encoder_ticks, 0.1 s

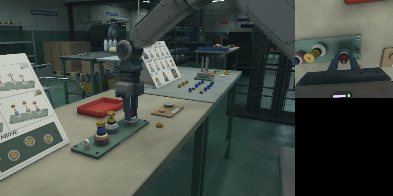R joints 16 41 8 86 -7 53 -5, 628 -108 50, -1 1 -100, -2 -100 -1, 33. Torso joints 493. Base. Camera 232 543 326, 44 -86 -27, -89 -46 0
2235,2519,2144,3029,1974,2654,1992,33,493,0,0,2048

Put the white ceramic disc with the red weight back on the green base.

2234,2521,2143,3030,1973,2650,1993,0,494,0,0,2048
